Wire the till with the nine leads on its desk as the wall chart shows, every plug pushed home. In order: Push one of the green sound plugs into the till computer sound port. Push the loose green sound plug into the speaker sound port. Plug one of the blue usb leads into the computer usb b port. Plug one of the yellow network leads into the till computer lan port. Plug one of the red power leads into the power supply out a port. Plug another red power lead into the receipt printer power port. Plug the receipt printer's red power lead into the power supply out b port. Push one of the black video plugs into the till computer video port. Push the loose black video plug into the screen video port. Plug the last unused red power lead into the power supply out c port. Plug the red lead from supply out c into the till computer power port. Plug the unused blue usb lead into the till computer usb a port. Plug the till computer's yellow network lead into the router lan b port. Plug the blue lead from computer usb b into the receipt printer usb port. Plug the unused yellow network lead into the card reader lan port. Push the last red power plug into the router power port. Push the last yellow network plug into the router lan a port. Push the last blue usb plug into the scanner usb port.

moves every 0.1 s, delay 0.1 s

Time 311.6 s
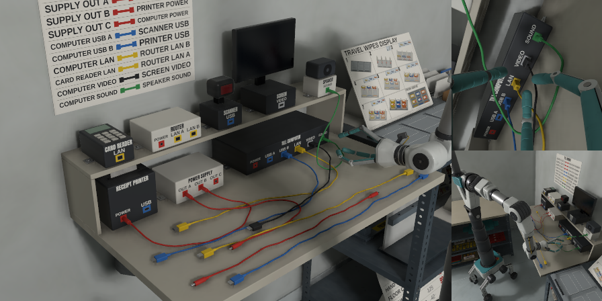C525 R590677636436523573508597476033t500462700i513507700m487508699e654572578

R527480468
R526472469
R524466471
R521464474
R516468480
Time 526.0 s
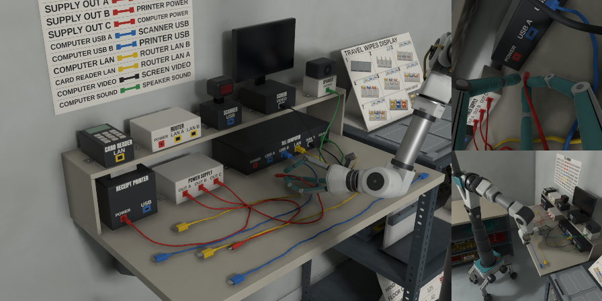C525 R544684602426526562520597484006t500485700i506504700m494503700e640588579

R499498499
R494496501500503500500
R488494503500505500500
R483493505500507500500
R482493506501508500500
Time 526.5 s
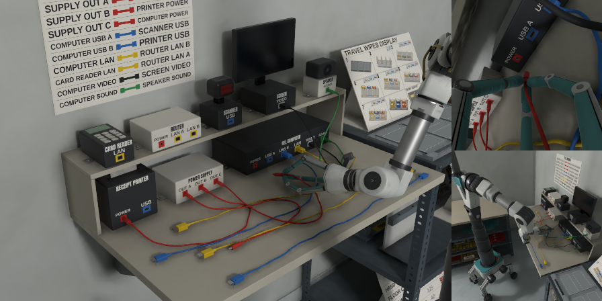C525 R542683603428526564520597483004t500489700i506504700m494503700e639589579

R482493506500508500500
R482493506500507500500
R484494507500506500500
R486496507
R488497508500503500500
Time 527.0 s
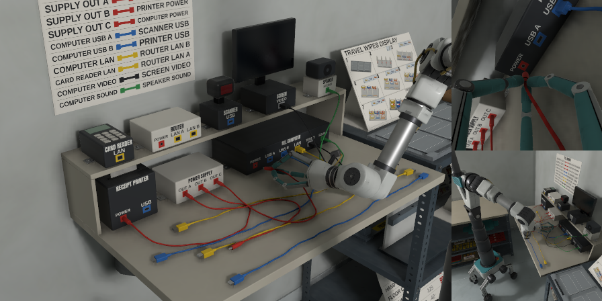C525 R535681607435526571518597481004t500489700i506504700m494503700e634592578

R490497508
R494498505
hold
hold
hold
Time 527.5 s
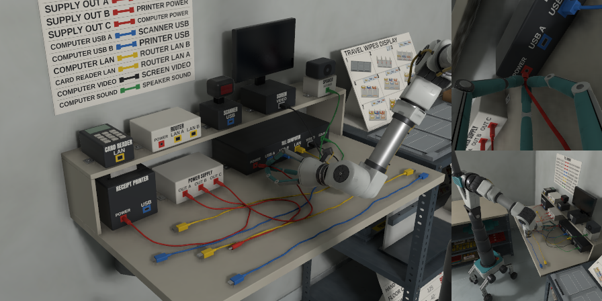C525 R531680610437526573518596481004t500489700i506504700m494503700e632593578

R500499499
R500500501
R499501503
R499501503
R498500503
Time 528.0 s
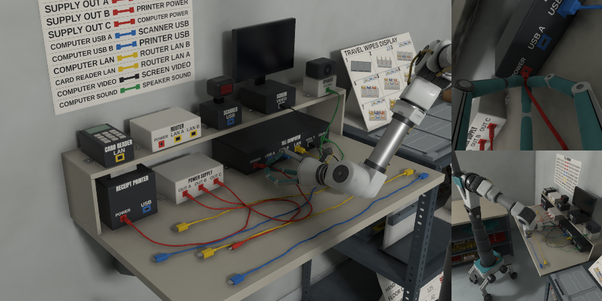C525 R531681611437526573518596481004t500489700i506504700m494503700e632594578

R498499503
R498499502
R499499501
R499499501
hold
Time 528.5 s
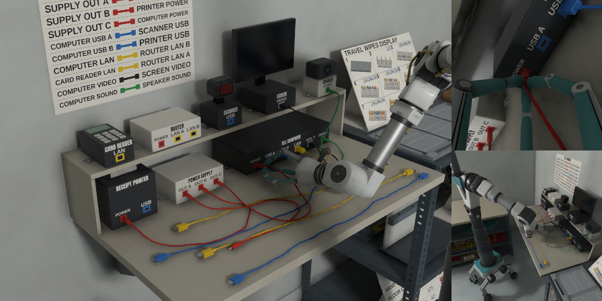C525 R530681612437526573518596481004t500489700i506504700m494503700e631594578

hold
hold
hold
hold
R501497497
R502497496
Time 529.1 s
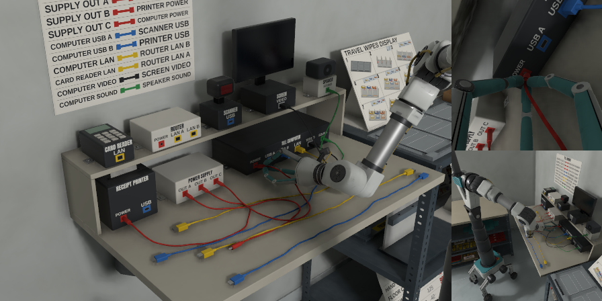C525 R530681613437526573518596481004t500489700i506504700m494503700e631594578

R502496496
R502495497
hold
hold
hold
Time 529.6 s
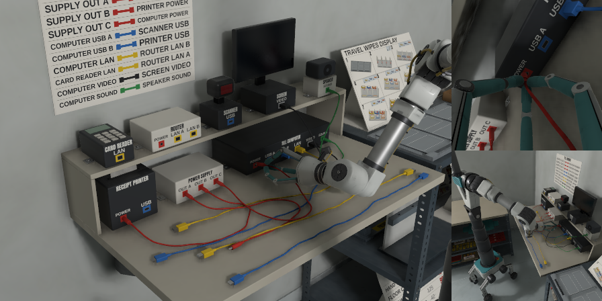C525 R530680612437526573518596481004t500489700i506504700m494503700e632593578

hold
R501500498
R501501499
R501502499
R501502499
Re495499501
hold
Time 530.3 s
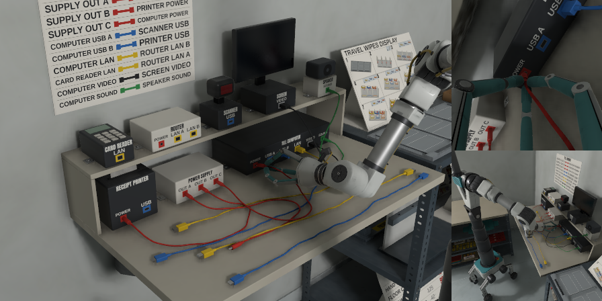C525 R530682612437526573518596481004t500489700i506504700m494503700e631594578

hold
hold
R501498499
hold
hold
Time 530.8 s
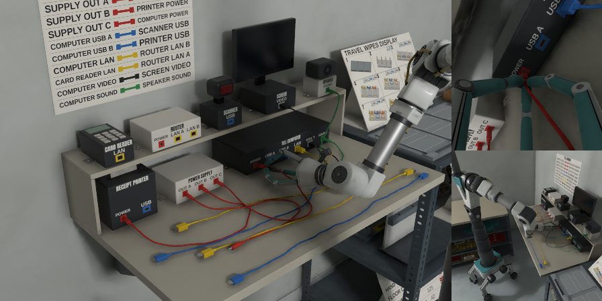C525 R530682612437526573518596481004t500489700i506504700m494503700e630593579

hold
R500498500
R499498501
R499498502
R498499502
hold
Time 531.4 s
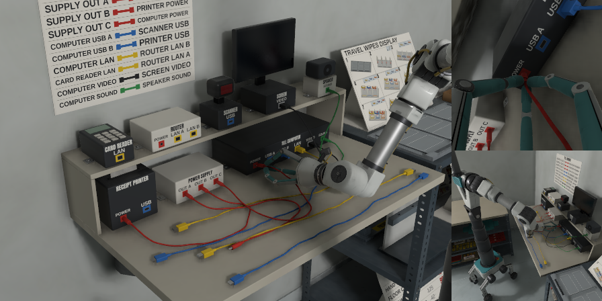C525 R530682613437526573518596481004t500489700i506504700m494503700e630593579

hold
Rm501500499
hold
hold
R501498498i499499500
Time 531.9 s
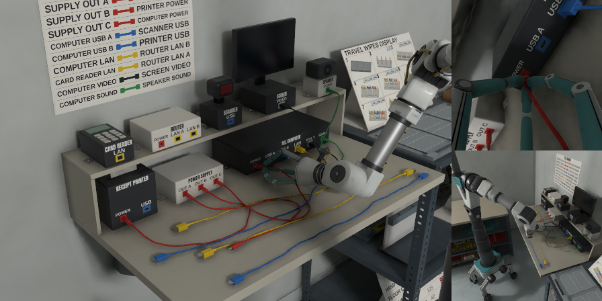C525 R530682613437526573518596481004t500489700i506504700m494503699e630593579

R502498497
R503498496
R503498495
R503499495
hold
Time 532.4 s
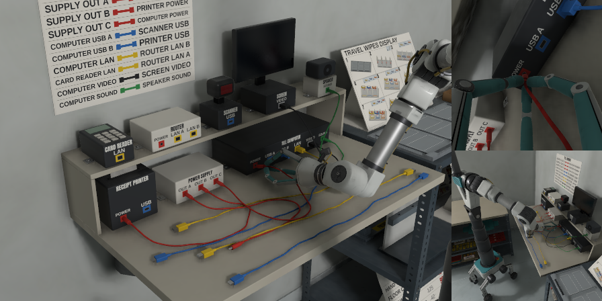C525 R530682612437526573518596481004t500489700i506503700m495503699e630593579

R502499497
R501498498
hold
hold
Rt500503500
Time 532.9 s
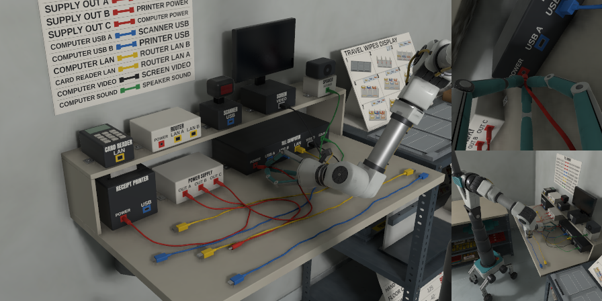C525 R531682612437526573518596481004t500489700i506503700m495503699e631593579

hold
hold
Rt500503499i500499499
Rt500504499m500499501
Rt500505499i499498498
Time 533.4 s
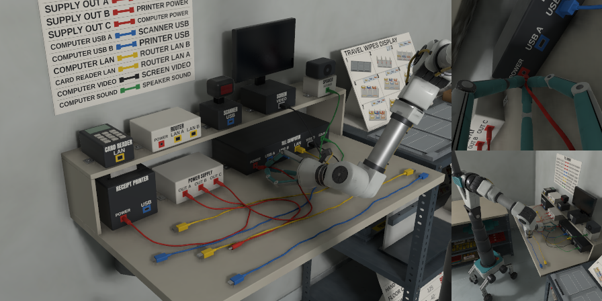C525 R531682612437526573518596481003t500490700i506504700m495504699e631593579

Rt500506499i499497498
Ri498496498m500498499
Rt500504498i497495499m501497498
Rt500502498i497494500m502496498
Rt500501498i496493500m504496497
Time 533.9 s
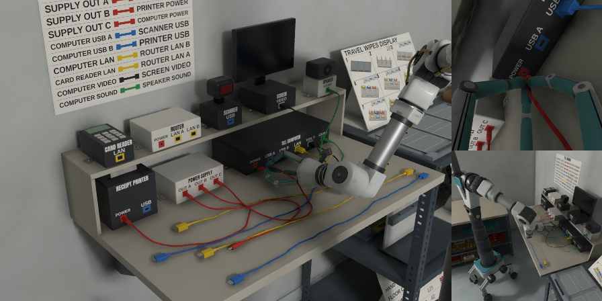C525 R531682612437526573518596481002t500492700i506504699m493503700e631593579

Rt500501498m505498497
hold
Rt500502500i499502499m500503501
Ri499505499
Ri499507499
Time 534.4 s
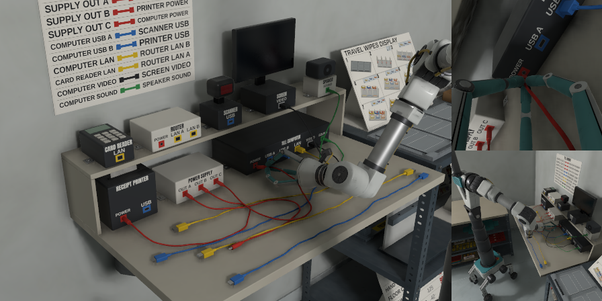C525 R531682612437526573518596481002t500490699i506502700m495502698e631593579

Ri499502499
Ri500498500
hold
hold
hold
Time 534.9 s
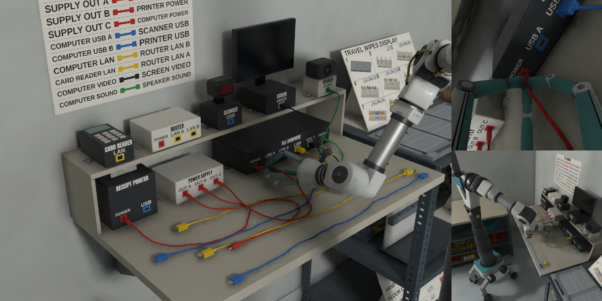C525 R531682612437526573518596481003t500491699i506504699m494504699e631593579

hold
hold
hold
R500500497499503500500
R500502495498505499500
R499504494497508497500
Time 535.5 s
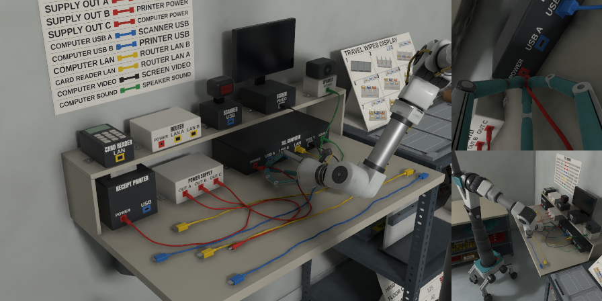C525 R531682612438527574517596480003t500491699i506504699m494504699e630594578

R498505495496509496500
R496505497496509497500
R496504498497508498500
R497502499498506498500
R499500498499503499500
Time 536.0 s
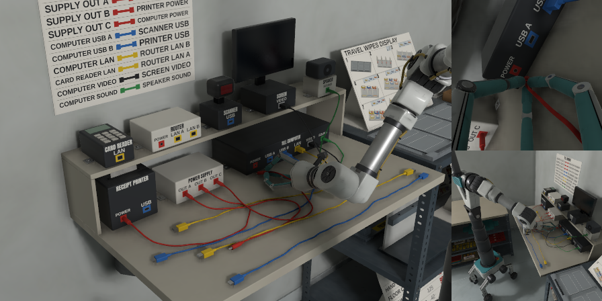C525 R530685611449533579518594472003t500491699i506504699m494504699e626597577

hold
hold
Rt500496500
hold
hold
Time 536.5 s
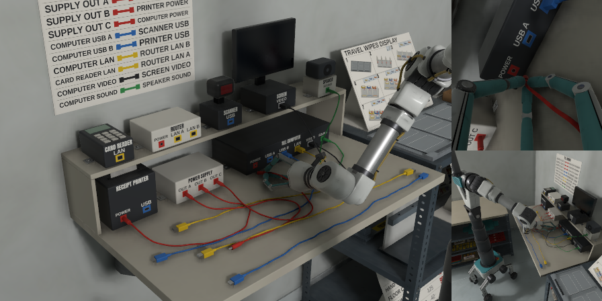C525 R530685611450534580519594471004t500490699i506504699m494504699e626598577

hold
hold
hold
hold
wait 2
R499498501499500499500
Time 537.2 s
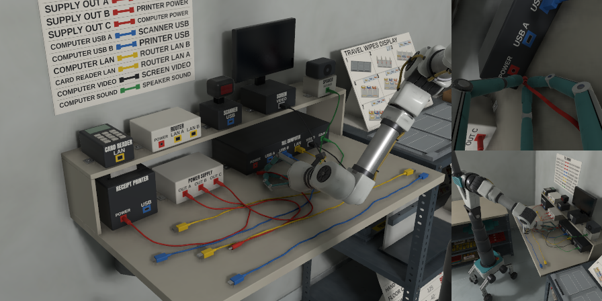C525 R530685611450534580519594471006t500487699i506504699m494504699e626597577

R498498502
R497498502498500498500
R497498502498500498500
R498497502498500498500
R498497502498500499500
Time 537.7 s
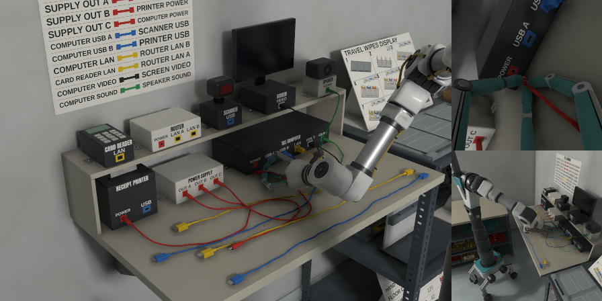C525 R529685612451538579521593469006t500487699i506504699m494504699e626596578

hold
hold
hold
R500499499500499500500
R501499500500494500500
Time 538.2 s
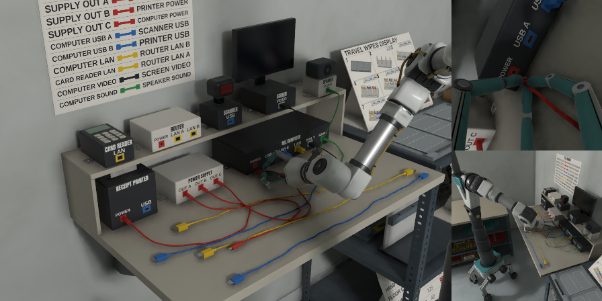C525 R529685613451539578521592468006t500487699i506504699m494504699e626596578

R501498502500489500500
R502498503500485500500
R502498502500484500500
R502499501500488500500
hold
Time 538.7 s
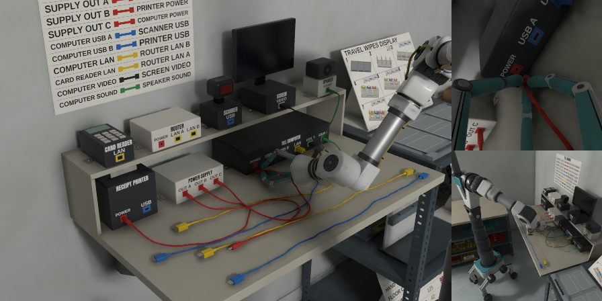C525 R528685613438539569527592472006t500487699i506504699m494504699e631591579

R501499499
hold
hold
hold
R500497500497499496500
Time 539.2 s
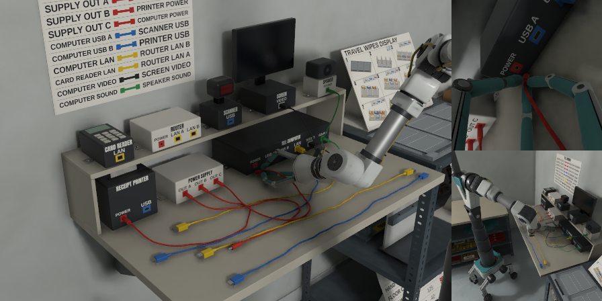C525 R528686613436539566528592473006t500487699i506504699m494504699e632590580

R499496500493497492500
R499494501490496490500
R500494501489496490500
R500495500492497493500
hold
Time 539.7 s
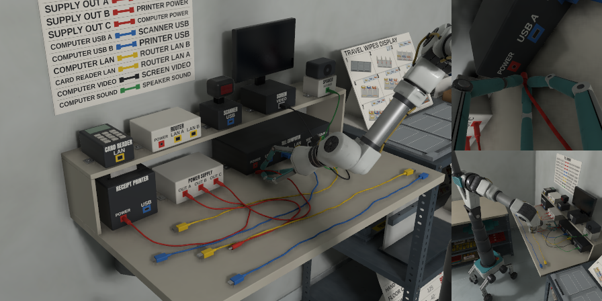C525 R528685614439553558539585464006t500487699i506504699m494504699e636584581

hold
hold
Rt500504500
hold
hold
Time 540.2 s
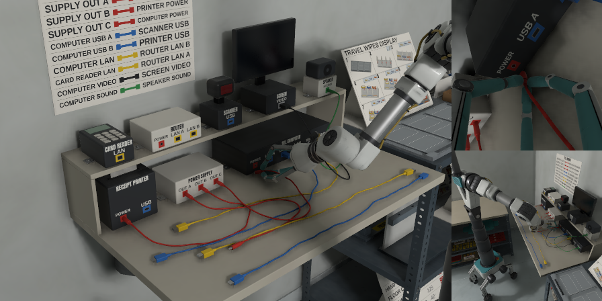C525 R528685614439556557541583462005t500489700i506504700m494504699e637582581

Rt500504500i499498500m501498500
Rt500506499i498497500
Rt500507499i497496499m502497500
Rt500507498i497495498m503496499
Ri496493498m504495499
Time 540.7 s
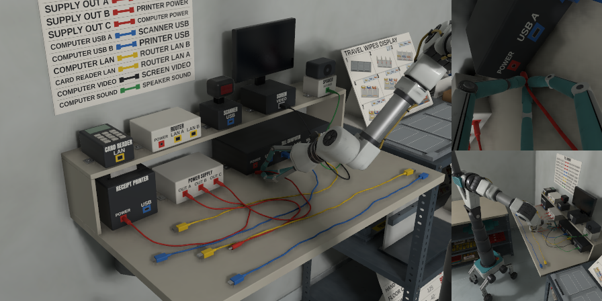C525 R528685614439556557541583462003t500492700i506504700m494504700e637582581

Rt500505497i496492497m505494498
hold
hold
hold
hold
R501498498502501501500
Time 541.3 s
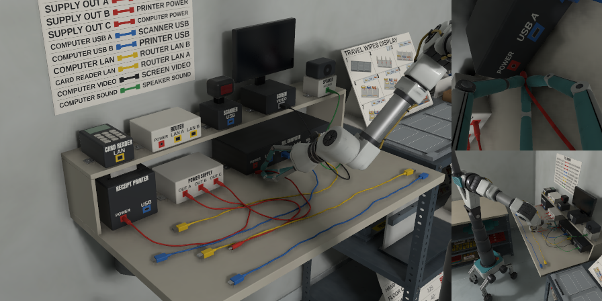C525 R528685614439556557541583462003t500490700i506502700m494502700e637582581

R502498496503501503500
R503498495504501504500
R503498495504502504500
R503498495504502504500
R502498495504502504500
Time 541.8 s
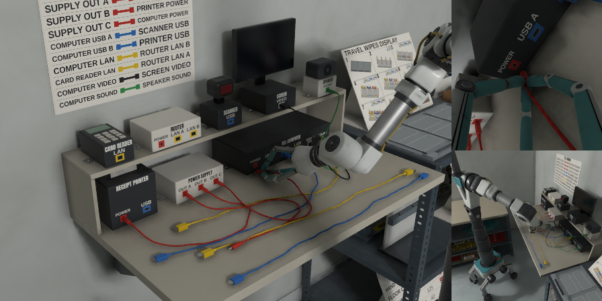C525 R529685613438551560538586465003t500490700i506502700m494502700e636584581

R503498496504501504500
R503498496504501504500
R503498496505502504500
R503498496505502504500
R502498496504502504500
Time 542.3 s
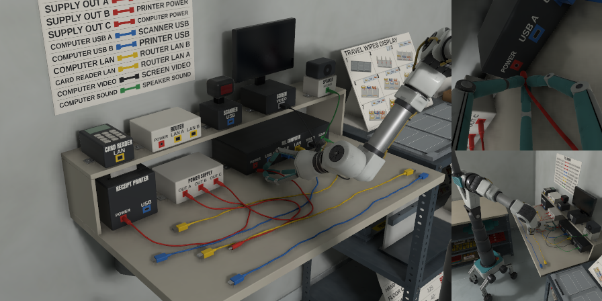C525 R530684612437543565531590470003t500490700i506502700m494502700e635588580

R502498497504502504500
R501499497503502504500
R501499498503501503500
R500499499503501503500
R500499499503501503500
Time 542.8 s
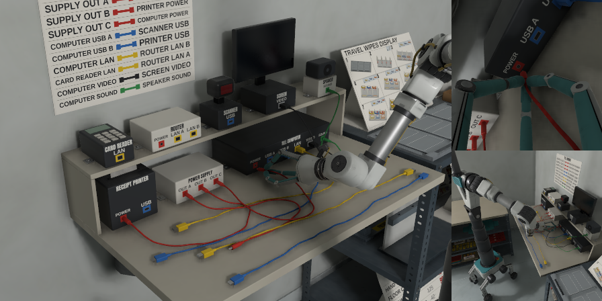C525 R530684611436537568526593474003t500490700i506502700m494502700e633590579

R500499499504502503500
R500498498504501503500
R500498498503501504500
R501499498503501504500
R501499498503502503500
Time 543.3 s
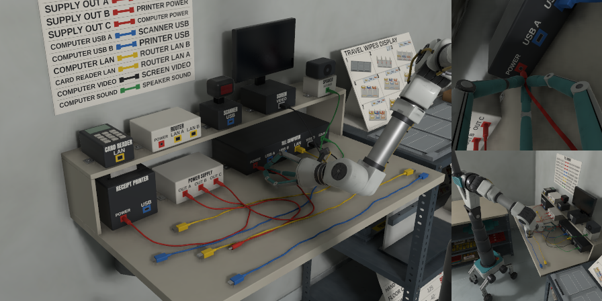C525 R530683611436529571520596478003t500490700i506502700m494502700e631594578

R500499498503502503500
R500499499503502503500
R500499499503501503500
hold
hold
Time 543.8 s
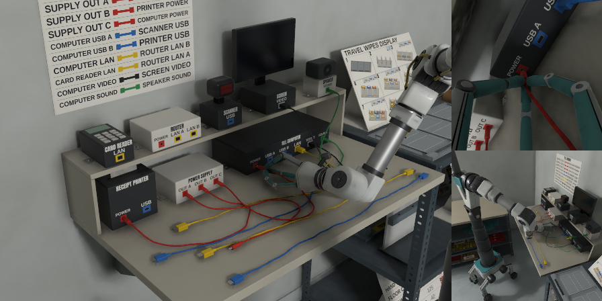C525 R530683611436523573515597482003t500490700i506502700m494502700e630597577

R501498499501500501500
hold
hold
R499499500
R498499502
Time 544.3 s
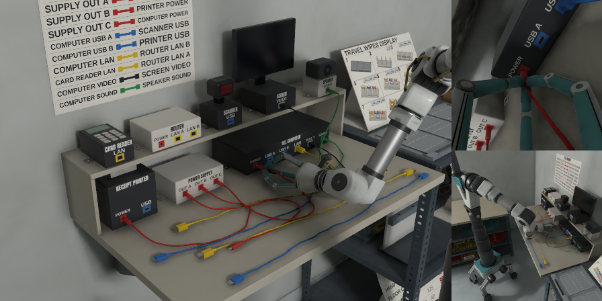C525 R530683611436522574514598483003t500490700i506502700m494502700e630597577

R498499502
R498498502
hold
R499499501
R499501501
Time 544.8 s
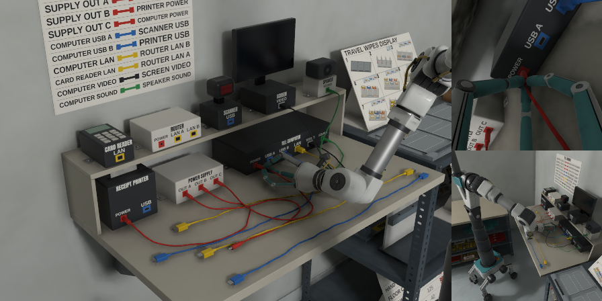C525 R529683613436522574514598483003t500490700i506502700m494502700e629598577

R499502500
R499502500
hold
hold
hold
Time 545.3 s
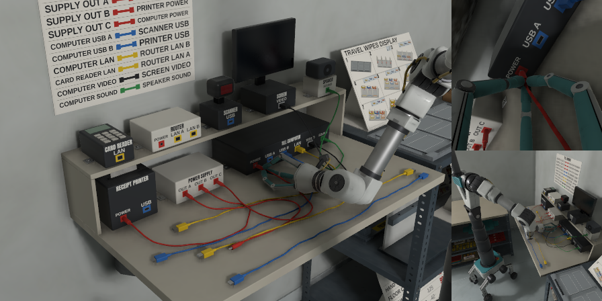C525 R529685613436522574514598483003t500490699i506502700m494502700e629598577

Rt500505500i495499497m503500497
Ri494499497m503501498
Rt500505501i492499497m503501498
R500498499t500506500i490495496m506497497
Rt500507499i490493495m509494496
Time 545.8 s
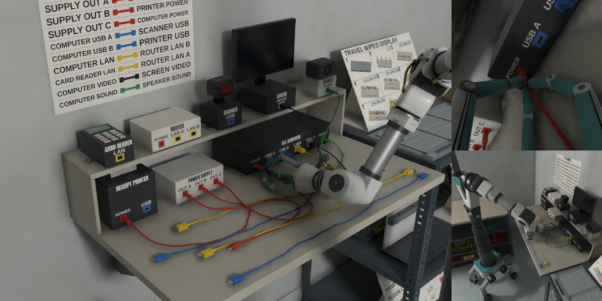C525 R529685613436522574514598483004t500492701i505506699m493506699e628598577

Rt500508497i491490495m510491495
hold
hold
hold
R499499500t500502498i496496498m505496498
R499498502t500504497i494493497m508494497
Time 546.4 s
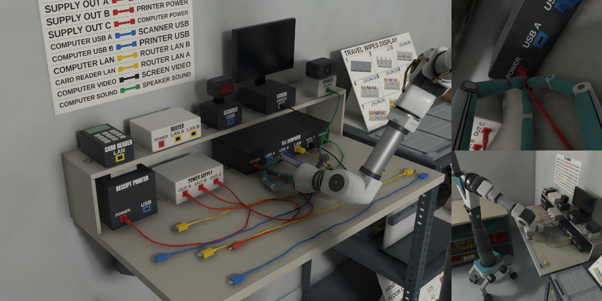C525 R529684613436522574514598483003t500492701i505505699m494504699e628598577

R498498503t500506496i492491496m511492495e495496502
R498497504t500508496i489489495m513490494e496497502
R497497503t500511496i487488494m515489493
Rt500514496i484487492m517489492
hold
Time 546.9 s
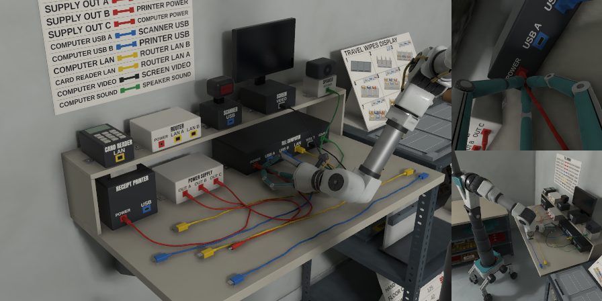C525 R528684614436522574514598483002t500490699i506502699m495502698e628598577

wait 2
R497498503
R495499505
R494499506
R493499507t500504500i496499499m503499499
Rt500507500i493498498m505498498
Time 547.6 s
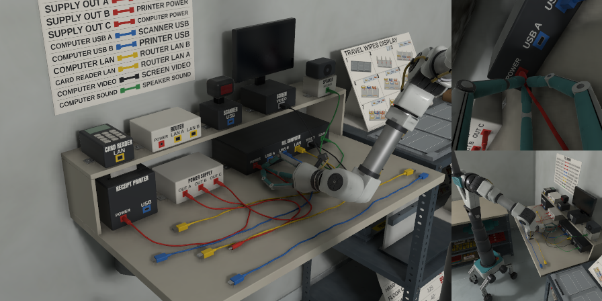C525 R528685614436522573515597483002t500491699i506503699m495503698e627598577

Rt500509500i491496497m506496498
Rt500509500i489491495m509492496
Ri487485493m512487495
Ri485480491m514482493
hold
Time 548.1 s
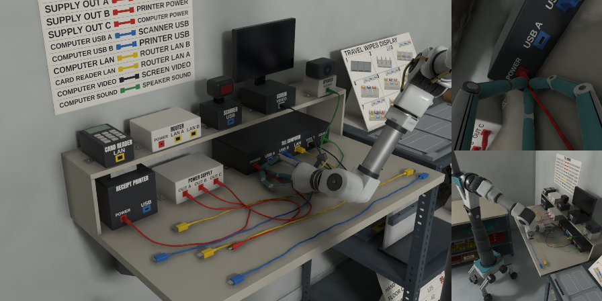C525 R527685614436522573515598483003t500494701i506506699m494506699e627598577

R495497507
hold
R497496505
R497495505
hold
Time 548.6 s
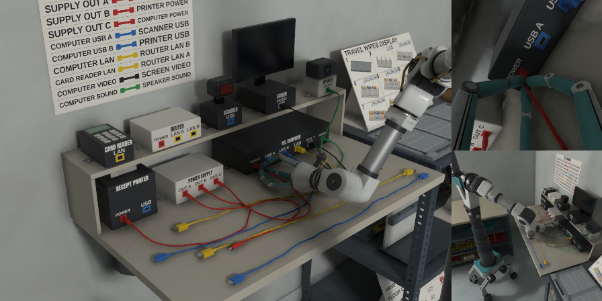C525 R527684615436522573514598483002t500491702i506502699m494502699e627598577

hold
hold
R497498504
hold
R497499505
hold
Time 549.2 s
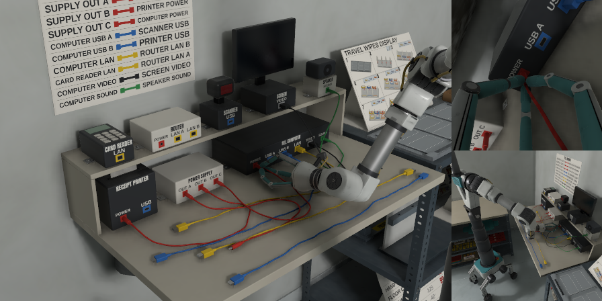C525 R527684615436522573514598483002t500491702i506502699m494502699e627598577

hold
R498498503
R499498501
R500498499
R501498498
hold
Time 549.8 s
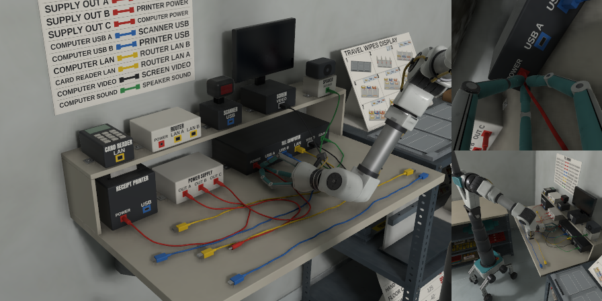C525 R527684615436522574514598483002t500490703i506501699m494501699e627598577

hold
R501498499t500484500i510506500m491505500
Rt500486498i514508499m486508499
Rt500489497i513508498m487508498
Rt500485498i507505500m492506500
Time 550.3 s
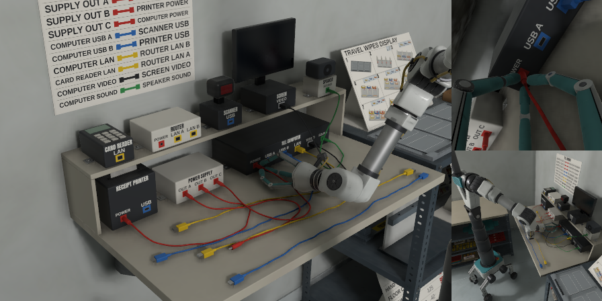C525 R528684615436522574514598483019t500479702i513504698m488504699e627598577

Rt500482499i498501501m502501501
Rt500487500i495499502m505499502
Rt500497500
Ri497499501m503499500
hold
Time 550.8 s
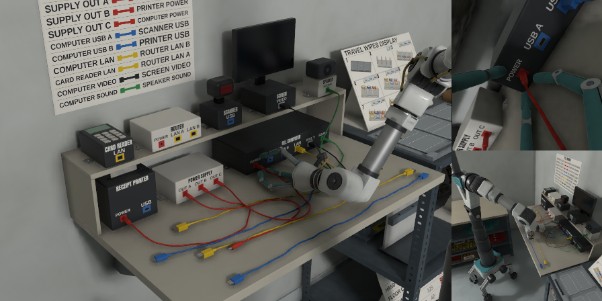C525 R528684615436522574514598483036t500461700i515508699m485508700e627598577

Ri499500500
hold
Rt500500499
hold
R501497497
R506489491
R513480484
R520475475
R524476469
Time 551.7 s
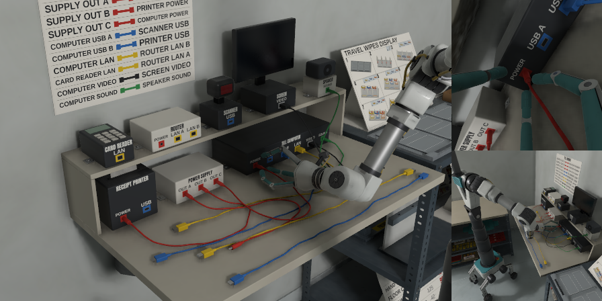C525 R530680611436522574514597483034t500462699i513508700m486507699e631594578

R526480465
R527483463
R529486463
R530488464
R532490465
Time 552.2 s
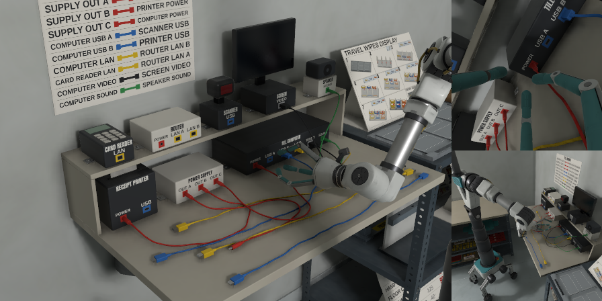C525 R540673598436523573515597483034t500462699i513508700m486507699e637591578

R532491465500500500500
R534492466499502499500e508497499
R537492470498505498500
R545492480493512495500
R553493490487520491500
